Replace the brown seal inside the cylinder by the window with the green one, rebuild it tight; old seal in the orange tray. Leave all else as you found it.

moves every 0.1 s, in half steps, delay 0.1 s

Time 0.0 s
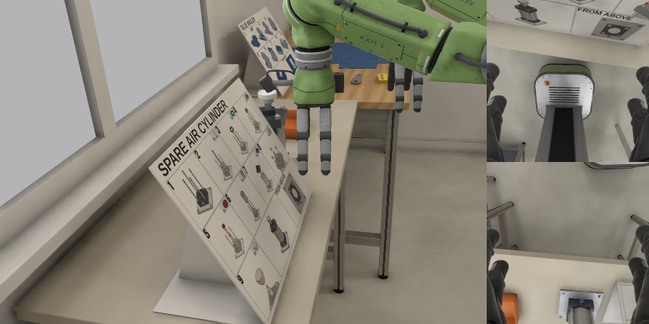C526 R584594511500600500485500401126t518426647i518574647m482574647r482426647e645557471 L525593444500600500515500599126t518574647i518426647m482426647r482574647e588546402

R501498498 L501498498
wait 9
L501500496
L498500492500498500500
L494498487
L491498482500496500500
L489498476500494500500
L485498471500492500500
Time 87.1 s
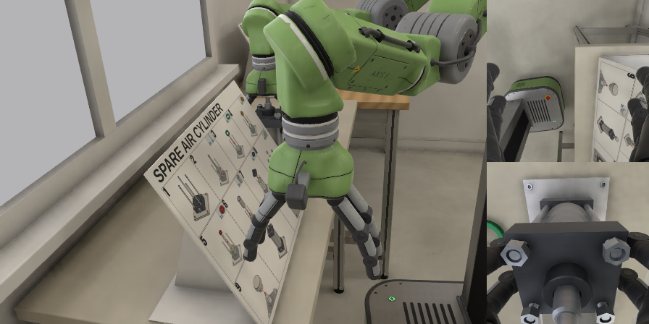C526 R507611514500600500596500472060t519462637i518538637m482537637r482463637e578555544 L514593370500600500405500532126t518574647i518426647m482426647r482574647e567547425

Rt500519498i500474494m500477496r500525495
Rt500527491i500465487m500468491r500534488
Ri500466487
Rt499525491i500468488m500471490r500532488
Rt499524492i500469489m500472491r500531489
Rt499523492i500470489m500473492r500530490
Rt500522492i500470490r500529490
Ri500471490m500474493r500529491
Rm500475493r500528491
R501500504t499521493i500472491
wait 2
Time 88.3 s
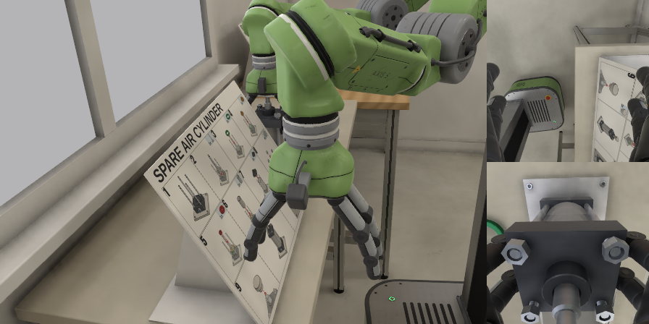C526 R507610514500600500596500472055t519464641i518535638m482534637r482465638e578555544 L515593370500600500405500532126t518574647i518426647m482426647r482574647e567547425

R503500503m500475494r500527492
hold
R503498503
R503496503
R502492501
R502488501
R502486501t500522491i500471490r500528491
R501484502m500473492
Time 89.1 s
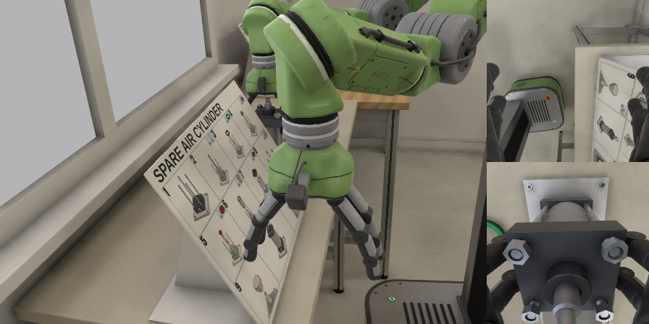C526 R507610514500600500596500472055t519464641i518535639m482534638r482465638e579555544 L514593370500600500405500532126t518574647i518426647m482426647r482574647e567547425

R502484501
R502482501t499522491i500470489
R502484501
hold
hold
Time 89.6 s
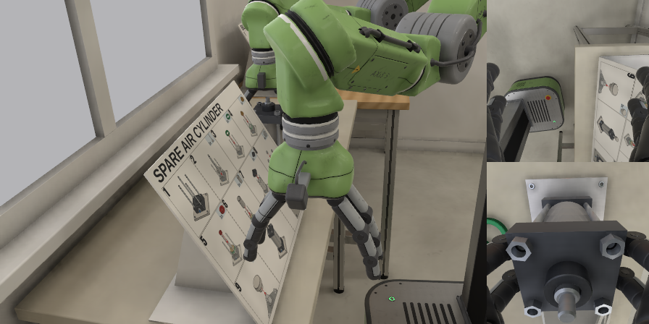C526 R507607514500600500596500472055t519464640i518536639m482534638r482465638e578554544 L514593370500600500405500532126t518574647i518426647m482426647r482574647e567547425

hold
R502490501
R502484501
R502480501
R502480501
R503480503
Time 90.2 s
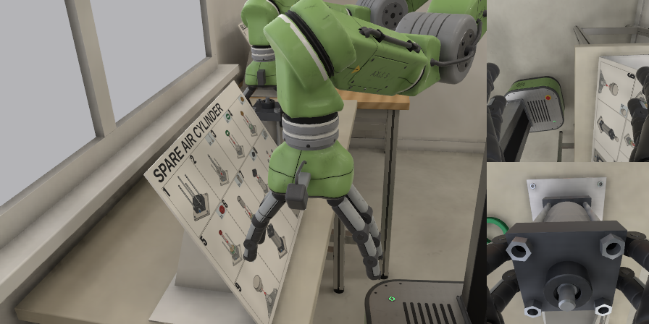C526 R507605514500600500596500472055t519464640i518536639m482534638r482466638e578554544 L514593370500600500405500532126t518574647i518426647m482426647r482574647e567547425

R503478503
R502476501t499522490i500469489m500471490r500529490
R502472501
R504452501
R504426501
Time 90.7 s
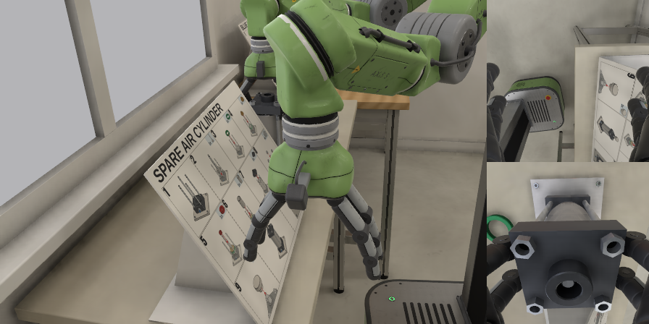C526 R507600514500600500596500473054t518465639i518535639m482535639r482466638e578552544 L514593370500600500405500532126t518574647i518426647m482426647r482574647e567547425

R502400501
R502388501
R501382502
R499390504
R487422518e487416504 Le498502499
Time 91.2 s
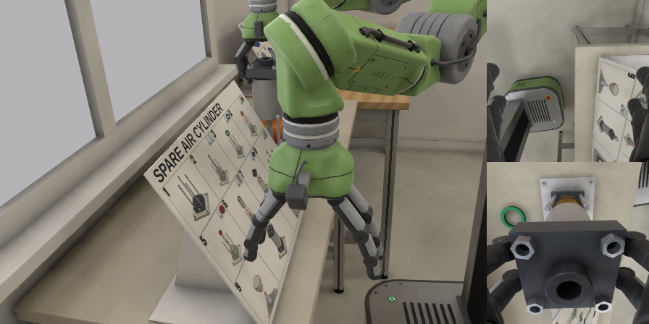C526 R507577514499600500596501472054t518465639i518535639m482535639r482466638e575539543 L515593370500600500405500532126t518574647i518426647m482426647r482574647e567547425

R471462537e478444510
R454506557e468484518
R442536573e460510522
R438548580 Le498494499
R439560586i500470491m500471491r500529491
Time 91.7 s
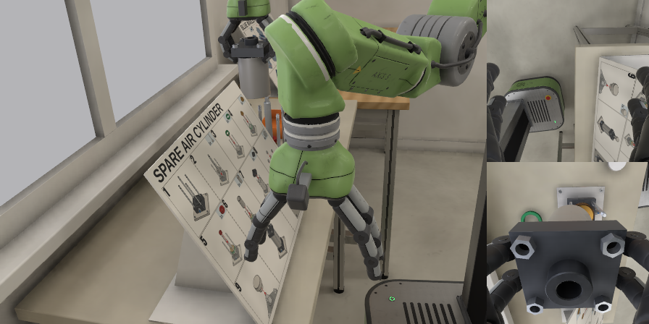C526 R498570524501600500596499473054t518465639i518535638m482535638r482465638e569529546 L515593370500600500405500532126t518574647i518426647m482426647r482574647e567548425

R446554586
R459554591m500470490
R476552596
R489552599
R502552601
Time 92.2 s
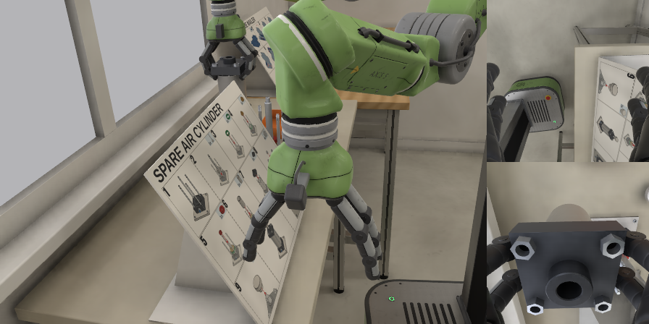C526 R485586547501600500596499472054t518465639i518535639m482535639r482466638e561534554 L514593370500600500405500532126t518574647i518426647m482426647r482574647e567547425

R511552603
R518552605
R523554602
R520562586
R517574568t500522491i500470490m500469489
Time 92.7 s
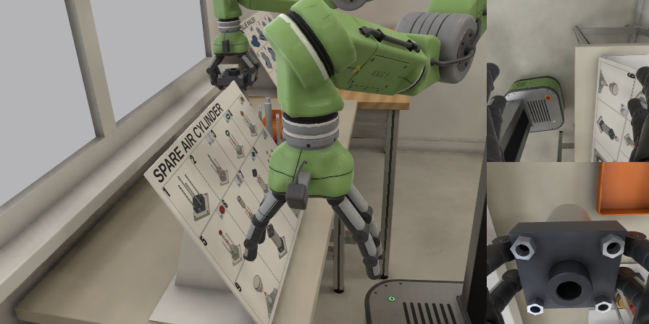C526 R487601573500600500596500473054t518465639i518535639m482536639r482466638e564541565 L514593370500600500405500532126t518574647i518426647m482426647r482574647e567547425

R512574540
R506562515
R502538501
R502518499t500517494i500477494m500476493r500522495
R506512500t500506499i500491499m500491499r500508499
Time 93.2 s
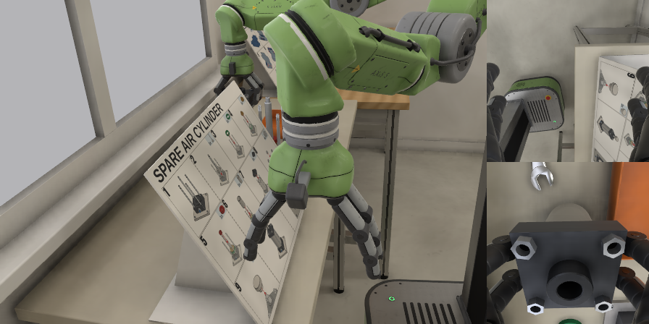C526 R489617582500600500596500472054t518466639i518536639m482536639r482466638e565547569 L514593370500600500405500532126t518574647i518426647m482426647r482574647e567547425

Rt500499501i500500501m500500501r500500501
Rt500499502i500500502m500501502r500499502
Rt500498503i500501503m500501503r500499503
Rt500498504i500501504m500501504r500499504
R504498499t500496506i500505507m500504506r500495507
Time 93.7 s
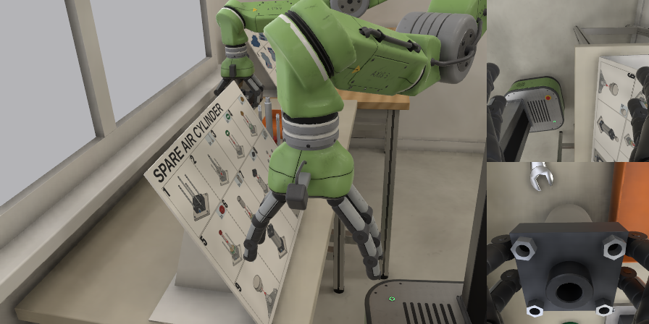C526 R489619582500600500596500472059t519463641i518538641m482539642r482463640e565547569 L514593370500600500405500532126t518574647i518426647m482426647r482574647e567547425

Rt500489504i500511505m500512504r500488506
Rt500489502r500489503
Rt500492500i500506500m500506500
hold
Rt500498500i500502500
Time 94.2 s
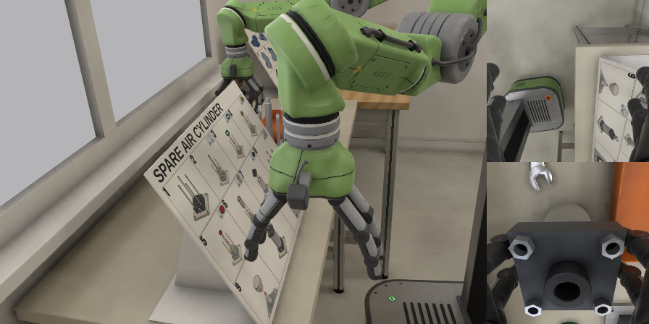C526 R489619582500600501596500472082t519451647i518549647m482550647r482451647e565548569 L515593370500600500405500532126t518574647i518426647m482426647r482574647e567547425

hold
Ri500501500
hold
R502494501
R502474501
R502450501
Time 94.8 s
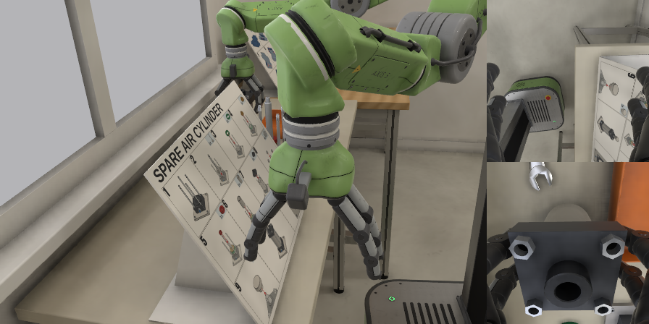C526 R489618582500600500596500472086t519449647i518551647m482550647r482450647e565547569 L515593370500600500405500532126t518574647i518426647m482426647r482574647e567547425

R502422499500498500500
R503408495501494504500t500503500i500498500m500499500r500502500
R507424479503484512500t500509497i500492499m500493499r500507498
R510452464507474517500t500512493i500489494m500489494r500511493
R515474450511464524500t500509492i500488490m500489491r500512489
